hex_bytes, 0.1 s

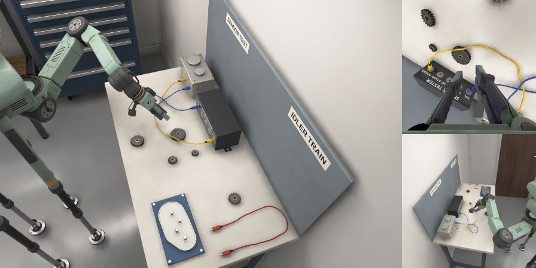R -122 980 802, 57 82 1, -59 40 71, 27. Base. Camera 1073, 3 81 59, 100 -4 0

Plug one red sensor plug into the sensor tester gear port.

800800800800800800C6A83376A7AA
